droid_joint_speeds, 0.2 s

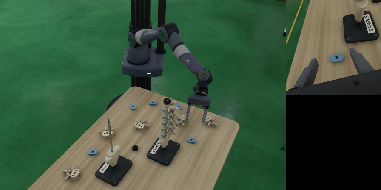R joints -38 67 38 -54 51 -100, 734 354 111, 77 -20 -61, -25 -97 0, 69. Torso joints 422. Base. Camera 1759 182 1089, -77 -7 -63, -8 100 0

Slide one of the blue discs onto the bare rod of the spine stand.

[0.06, 0.21, -0.20, 0.01, -0.05, -0.03, 0.38, 0.001, 0.000, 0.000, 0.00]
